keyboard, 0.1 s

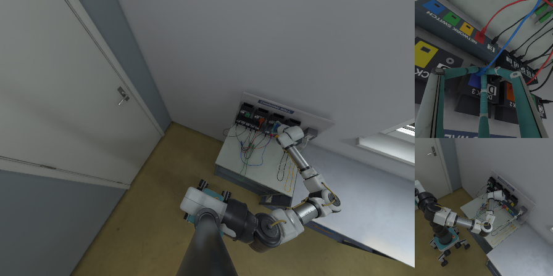R 532 968 540, 7 80 60, -95 -13 28, 11, tips 0 -21 196, 6 4 200, -6 4 200. Base. Camera 1942, 0 91 42, 100 1 0

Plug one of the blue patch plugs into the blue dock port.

> x4 middle 1 -1 -1
